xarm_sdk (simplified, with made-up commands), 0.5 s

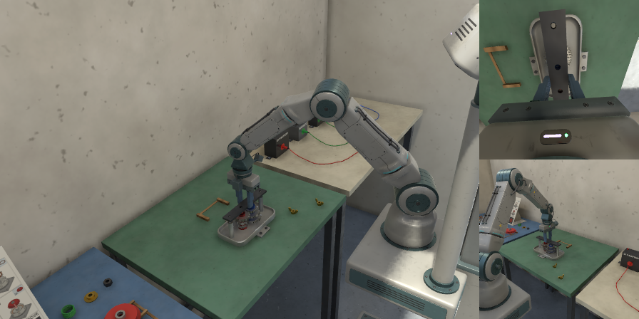R 582 160 109, 0 0 -100, -100 2 0, 35. Base. Camera -165 1069 970, 55 -66 -50, -79 -60 -7
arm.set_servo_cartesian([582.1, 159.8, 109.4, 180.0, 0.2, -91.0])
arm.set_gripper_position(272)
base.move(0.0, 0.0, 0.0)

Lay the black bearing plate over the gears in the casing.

arm.set_servo_cartesian([581.7, 160.7, 93.5, 180.0, 0.2, -91.0])
arm.set_gripper_position(1)
